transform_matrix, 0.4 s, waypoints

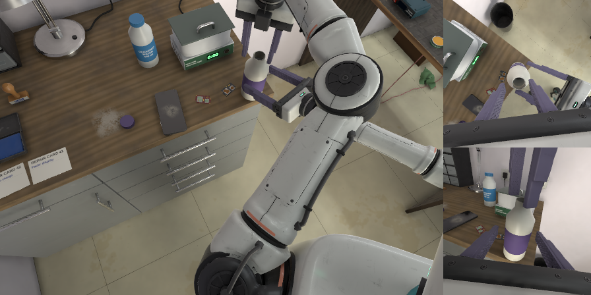R 569 304 92, 46 82 -35, 87 -49 0, 92. L 579 329 178, 0 0 -100, 0 -100 0, 58. Camera 50 269 765, 38 10 -92, 32 -95 3
right matrix: 0.171 0.869 0.464 0.569 0.300 -0.494 0.816 0.304 0.938 0.000 -0.346 0.092; gripper: 0.092
left matrix: 1.000 -0.001 0.000 0.579 -0.001 -1.000 -0.002 0.329 0.000 0.002 -1.000 0.178; gripper: 0.058

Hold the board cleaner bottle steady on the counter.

right matrix: 0.173 0.865 0.472 0.583 0.299 -0.503 0.811 0.325 0.938 0.000 -0.345 0.089; gripper: 0.057
left matrix: 1.000 0.000 0.000 0.537 0.000 -1.000 -0.003 0.387 0.000 0.003 -1.000 0.195; gripper: 0.072
